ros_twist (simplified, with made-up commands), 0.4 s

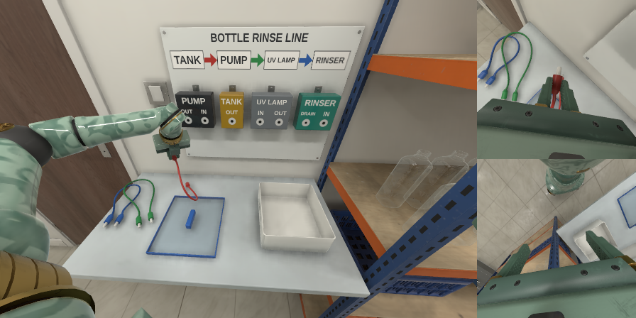R 308 -160 1274, 0 0 -100, 0 100 0, 110. L 490 519 1040, 23 44 -87, 84 -54 -5, 17. Base. Head 29 34. Camera 145 43 1389, 72 39 -57, 48 -88 0

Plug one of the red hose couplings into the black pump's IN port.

right_twist: {linear: {x: 0.000, y: 0.000, z: 0.000}, angular: {x: 0.00, y: 0.00, z: 0.00}}
right_gripper: {position: 0.110}
left_twist: {linear: {x: 0.039, y: -0.160, z: 0.158}, angular: {x: -0.10, y: -0.05, z: -0.68}}
left_gripper: {position: 0.000}
cmd_vel: {linear: {x: 0.000, y: 0.000}, angular: {z: 0.000}}
head: {pan: 0.00, tilt: 0.00}
